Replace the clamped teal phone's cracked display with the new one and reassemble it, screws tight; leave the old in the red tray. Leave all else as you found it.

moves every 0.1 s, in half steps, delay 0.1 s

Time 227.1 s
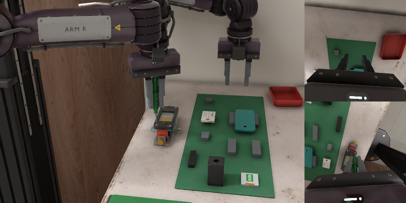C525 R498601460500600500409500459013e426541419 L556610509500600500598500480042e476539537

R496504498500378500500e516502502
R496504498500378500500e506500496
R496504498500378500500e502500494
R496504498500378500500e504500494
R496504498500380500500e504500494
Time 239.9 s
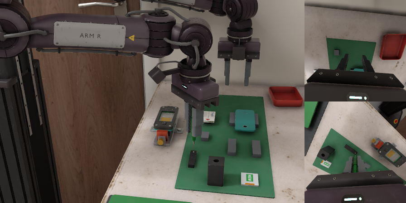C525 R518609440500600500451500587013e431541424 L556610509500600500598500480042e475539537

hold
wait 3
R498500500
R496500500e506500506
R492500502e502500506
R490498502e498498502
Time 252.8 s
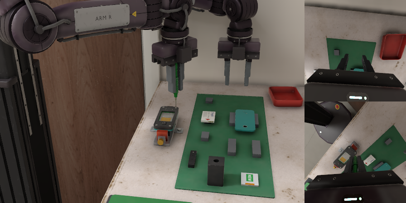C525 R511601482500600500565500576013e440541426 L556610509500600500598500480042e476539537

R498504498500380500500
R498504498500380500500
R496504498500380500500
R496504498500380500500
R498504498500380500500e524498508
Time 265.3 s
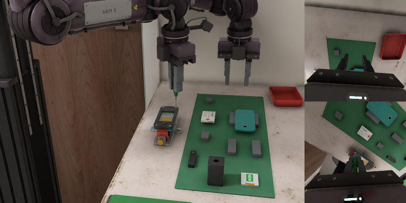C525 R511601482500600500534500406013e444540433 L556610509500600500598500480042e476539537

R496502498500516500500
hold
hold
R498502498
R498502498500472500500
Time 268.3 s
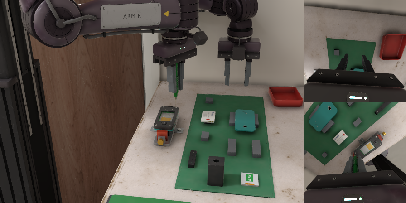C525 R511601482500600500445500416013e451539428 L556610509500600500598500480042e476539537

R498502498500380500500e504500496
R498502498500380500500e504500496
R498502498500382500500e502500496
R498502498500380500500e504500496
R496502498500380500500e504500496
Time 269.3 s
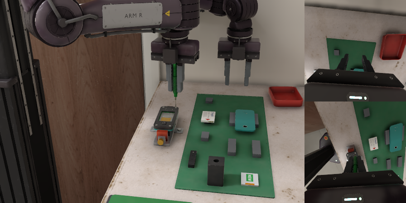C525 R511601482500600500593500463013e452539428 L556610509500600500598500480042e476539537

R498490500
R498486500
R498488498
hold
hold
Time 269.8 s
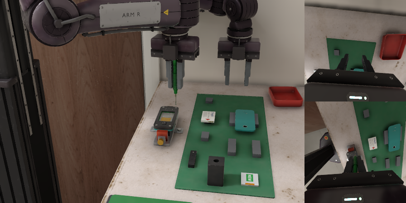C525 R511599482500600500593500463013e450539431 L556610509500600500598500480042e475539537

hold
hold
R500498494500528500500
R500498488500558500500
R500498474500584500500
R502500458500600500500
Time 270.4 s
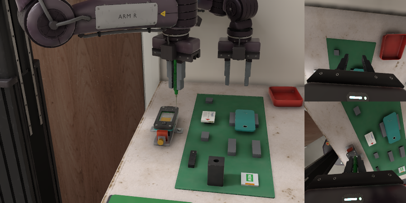C525 R511599479500600500572500430013e446540430 L556610509500600500598500480042e476539537

R504500440500606498500
R506498426500608498500
R508498418500608500500
R508500414500608500500
R506500412498608500500
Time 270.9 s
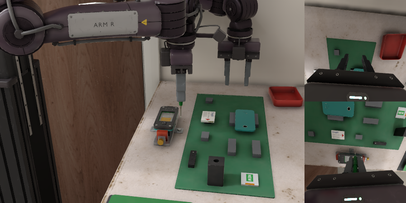C525 R513599459500600501477500403013e435541425 L556610509500600500598500480042e476539537

R506500412498608500500
R506500414500606500500
R506498418500606500500
R506498426498608500500
R506502436498608500500
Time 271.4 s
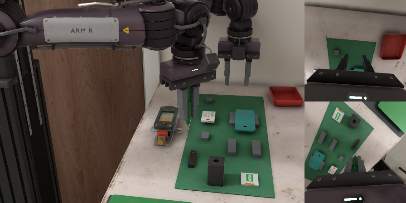C525 R515599436500600500404500471013e427541423 L556610509500600500598500480042e476539537

R504514454498608500500
R500528474500606500500
R498532488500608500500
R498528496498604500500
R498520500498588500500
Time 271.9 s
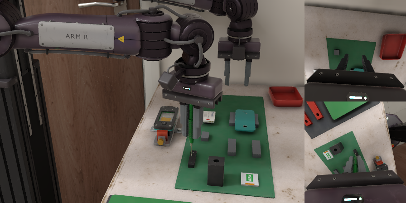C525 R516605429500600500426500567013e426541422 L556610509500600500598500480042e476539537

R498514500500568500500
R498508502500538498500
R498504502500512500500
hold
R498500500500500500500
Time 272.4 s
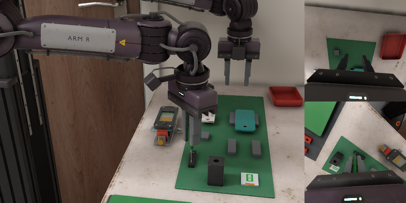C525 R516608430500600500451500587013e427541422 L556610509500600500598500480042e476539537

hold
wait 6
R498500500
R498502500
hold
hold
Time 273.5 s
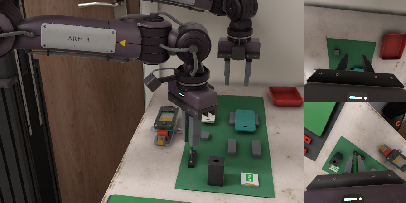C525 R516608430500600500451500587013e427541422 L556610509500600500598500480042e476539537

hold
hold
hold
hold
hold
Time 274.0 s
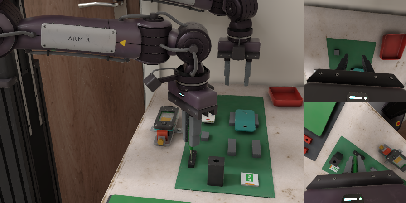C525 R516608430500600500451500587013e427541422 L556610509500600500598500480042e476539537

R500498500
R500496500
R498498500
R498502500
hold
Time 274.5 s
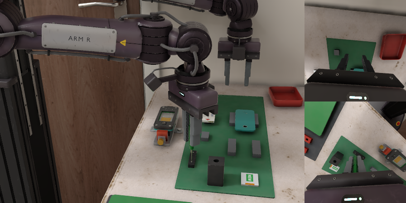C525 R516608430500600500451500587013e427541422 L556610509500600500598500480042e476539537

hold
hold
hold
R498498498
R498496498
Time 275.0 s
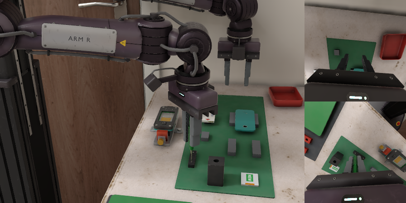C525 R516608430500600500451500587013e427541422 L556610509500600500598500480042e476539537

R498498500
R498502500
hold
R498500500
hold
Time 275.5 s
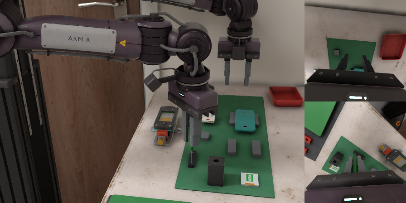C525 R516608430500600500451500587013e427541422 L556610509500600500598500480042e476539537

hold
hold
R498498500
R498496500
R498498500
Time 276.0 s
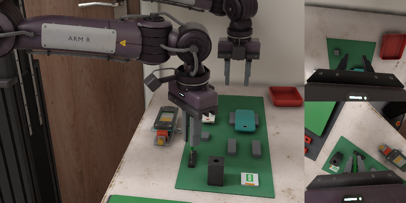C525 R516608430500600500451500587013e427541422 L556610509500600500598500480042e476539537

R498502500
hold
hold
hold
hold
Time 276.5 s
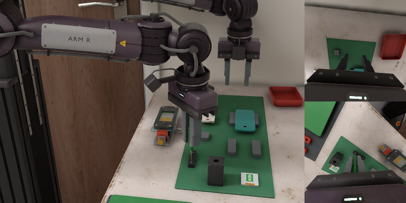C525 R516609430500600500451500587013e427541422 L556610509500600500598500480042e476539537

hold
R498500500
hold
hold
hold
R498500498
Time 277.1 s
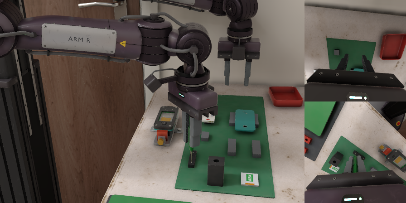C525 R516609430500600500451500587013e427541422 L556610509500600500598500480042e476539537

hold
R496500500
R494500502
R492498502
R490496500
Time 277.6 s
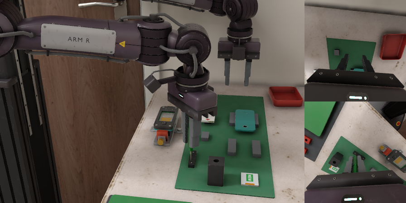C525 R516609430500600500451500587013e426541422 L556610509500600500598500480042e476539537

hold
R496500500
hold
hold
R498494500
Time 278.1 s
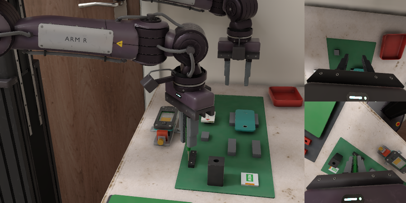C525 R515609430500600500451500587013e425541422 L556610509500600500598500480042e476539537

R498488500500504500500
R498482500500528500500
R498474500500554500500
R498464502500580500500
R496458508500600500500e518502482
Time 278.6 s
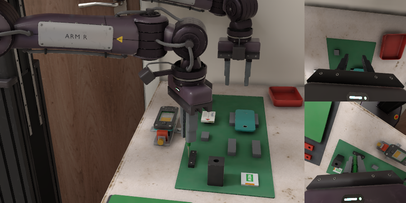C525 R515604430500600500478500598013e425541421 L556610509500600500598500480042e476539537

R488468532500606500500
R480484554500606500500
R478494560498606500500
R480498558500608500500
R482500554502608500500
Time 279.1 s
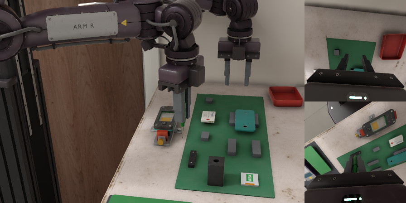C525 R511599442500600499571500570013e431541416 L556610509500600500598500480042e476539537

R482500550502608500500
R484498544500608500500e522500504
R486498538500608502500e510500502
R488498532500608500500e506500506
R488500526500608500500e502500510
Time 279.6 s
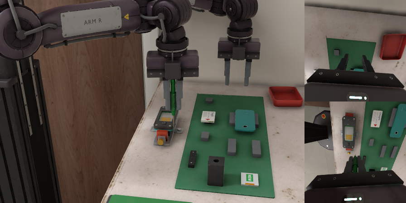C525 R507599454499600500597500475013e436541417 L556610509500600500598500480042e476539537

R492504518500608500500e500502514
R494508512500606500500e496502516
R496508506500590498500e494502516
R498506502500568498500e494502514
R496504500500538500500
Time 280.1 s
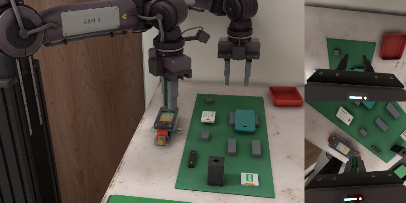C525 R506601458500600500538500407013e435541420 L556610509500600500598500480042e476539537

R498502498500512500500
hold
R498500498
hold
hold
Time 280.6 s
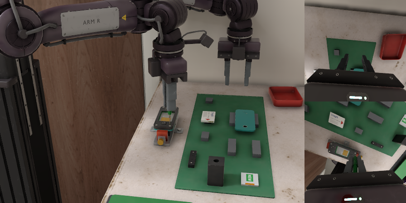C525 R506601458500600500528500404013e434541421 L556610509500600500598500480042e476539537

hold
hold
R496504498500452500500
R496508498500402500500
R494508498500382500500
R494508498500380500500
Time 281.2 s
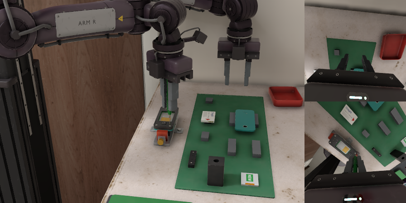C525 R506601458500600500576500435013e431541419 L555610509500600500598500480042e476539537

R496508496500380500500
R496508496500380500500
R496508498498380500500
R496508498498380500500
R496506498500380500500
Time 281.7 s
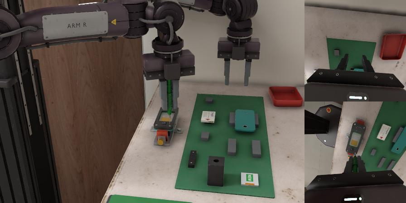C525 R506601458500600500591500541013e427541417 L556610509500600500598500480042e476539537

R498504498500380500500
R498504498498380500500
R498504498500380500500
R498504498500380500500
R498504498500382500500
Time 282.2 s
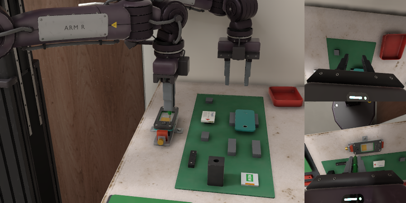C525 R506601458500600500502500600013e425541418 L556610509500600500598500480042e476539537

R498504498500382500500
R498504498500380498500
R496504498500380498500
R498504498500380500500
R498504498498380500500
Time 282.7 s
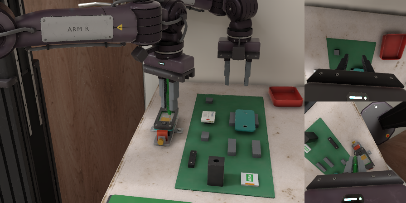C525 R506601458500600501411500545013e427541420 L556610509500600500598500480042e476539537

R498504500498380500500
R498504498500380500500e532502506
R498504498500380500500
R496504498500380498500
R496504498500380500500e514502498
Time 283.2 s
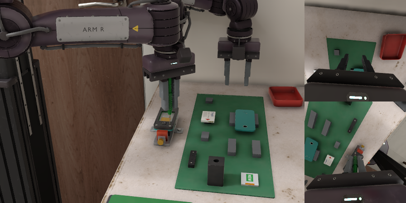C525 R506601458500600500421500439013e434541422 L556610509500600500598500480042e476539537

R498504498500380500500e502502500
R496504498500382500500e502500494
R496504498500380500500e504500492
R498504498500380500500e506500494
R498504498500380500500e504500498
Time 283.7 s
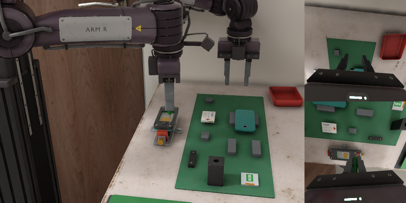C525 R506601458500600500520500402013e434541422 L556610509500600500598500480042e476539537

R496504498500380500500e504500494
R496504498500380500500e510500494
R496504498500390500500e512500498
R498500498500448500500
R498496500500514500500
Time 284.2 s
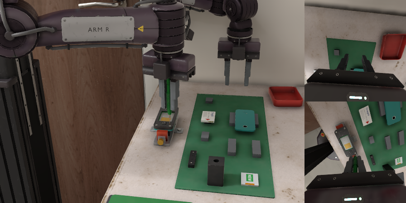C525 R506601458500600500590500456013e435541423 L556610509500600500598500480042e476539537

R498494500500568500500
R498496498500602500500
R498498498498614500500
R498498500498616500500
R498498500500616498500
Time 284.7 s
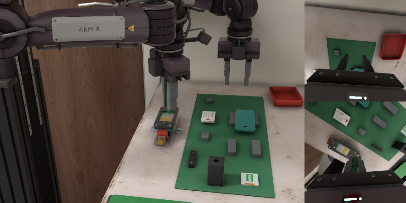C525 R506600458499600500521500402013e429541422 L556610509500600500598500480042e476539537

R498500498500616498500
R500500498500618500500
R498500500500618500500
R498498500500618498500
R498498500500616498500
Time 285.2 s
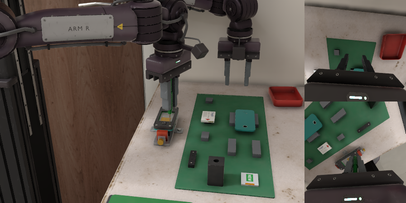C525 R506601458500600500421500439013e425541418 L556610509500600500598500480042e476539537

R498500498500616500500
R498500500500618500500
R498498500500618500500
R498498500500618500500
R498498498500616500500
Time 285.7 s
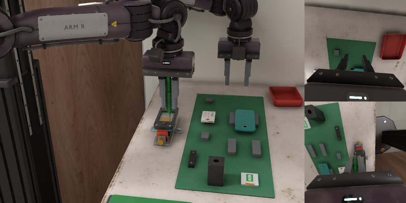C525 R506601458500600500411500545013e425541417 L556610509500600500598500480042e476539537

R498500498500616500500
R498500498500618500500
R498498500500618500500
R498498500500616500500
R498498500500618500500
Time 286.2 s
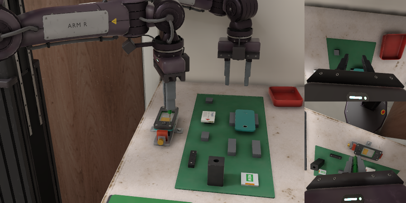C525 R506601458500600500501500600013e428541417 L556610509500600500598500480042e476539537

R498500500500618500500e528502514
R498500500500618500500
R498498500500616500500
R498498498500616500500
R498498500500618500500e514500508
